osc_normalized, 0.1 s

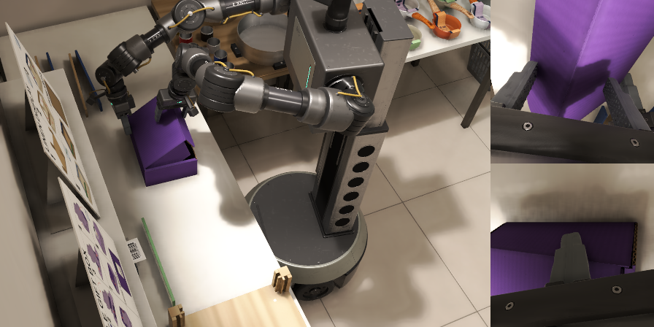R 672 -55 73, -14 39 -91, 13 -91 -40, 0. L 533 -27 151, 20 -14 -97, 97 18 18, 79. Base. Camera 681 1334 1675, -18 -59 -79, -98 21 6

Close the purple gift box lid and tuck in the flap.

[0.000, 0.000, 0.000, 0.000, 0.000, 0.000, 1.00, 0.026, 0.004, -0.032, -0.008, 0.035, -0.009, -0.43, 0.000, 0.000, 0.000]
